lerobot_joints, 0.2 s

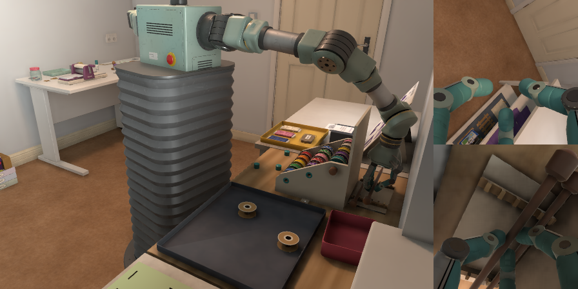R joints 67 88 -118 63 140 -59 -127, 218 -705 50, -2 11 -99, -20 97 11, 15, tips 0 -8 147, 15 12 147, -15 11 147. L joints 92 68 -86 127 80 -98 -75, 538 367 358, 68 19 -71, 68 18 71, 33, tips 0 25 146, 21 -12 147, -22 -12 147. Torso joints 411. Base. Camera -816 -1014 594, 66 64 -39, 70 -71 1
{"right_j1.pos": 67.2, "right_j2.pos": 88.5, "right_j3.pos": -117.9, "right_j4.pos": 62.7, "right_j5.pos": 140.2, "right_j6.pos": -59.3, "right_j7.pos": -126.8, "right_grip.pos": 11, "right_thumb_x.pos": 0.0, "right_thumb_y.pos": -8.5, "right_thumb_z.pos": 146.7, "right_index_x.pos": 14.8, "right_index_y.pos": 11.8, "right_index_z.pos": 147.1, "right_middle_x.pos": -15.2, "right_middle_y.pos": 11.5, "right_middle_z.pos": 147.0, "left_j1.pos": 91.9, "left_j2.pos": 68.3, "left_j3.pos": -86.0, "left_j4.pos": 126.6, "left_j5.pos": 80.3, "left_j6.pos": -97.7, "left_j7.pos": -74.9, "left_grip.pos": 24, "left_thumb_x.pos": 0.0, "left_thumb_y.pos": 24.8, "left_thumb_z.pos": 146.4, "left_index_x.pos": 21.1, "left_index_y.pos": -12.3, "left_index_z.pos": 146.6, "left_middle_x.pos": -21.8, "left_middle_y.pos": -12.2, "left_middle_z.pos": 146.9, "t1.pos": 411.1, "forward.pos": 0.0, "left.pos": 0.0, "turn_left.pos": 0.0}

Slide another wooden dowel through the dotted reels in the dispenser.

{"right_j1.pos": 73.2, "right_j2.pos": 96.1, "right_j3.pos": -108.8, "right_j4.pos": 71.2, "right_j5.pos": 128.9, "right_j6.pos": -70.8, "right_j7.pos": -114.0, "right_grip.pos": 0, "right_thumb_x.pos": 0.0, "right_thumb_y.pos": 8.6, "right_thumb_z.pos": 136.3, "right_index_x.pos": 10.8, "right_index_y.pos": -0.4, "right_index_z.pos": 143.0, "right_middle_x.pos": -11.1, "right_middle_y.pos": -0.7, "right_middle_z.pos": 142.9, "left_j1.pos": 91.9, "left_j2.pos": 68.4, "left_j3.pos": -86.0, "left_j4.pos": 126.6, "left_j5.pos": 80.3, "left_j6.pos": -97.7, "left_j7.pos": -75.0, "left_grip.pos": 24, "left_thumb_x.pos": 0.0, "left_thumb_y.pos": 24.8, "left_thumb_z.pos": 146.8, "left_index_x.pos": 21.3, "left_index_y.pos": -12.5, "left_index_z.pos": 146.7, "left_middle_x.pos": -21.2, "left_middle_y.pos": -12.5, "left_middle_z.pos": 147.0, "t1.pos": 411.2, "forward.pos": 0.0, "left.pos": 0.0, "turn_left.pos": 0.0}
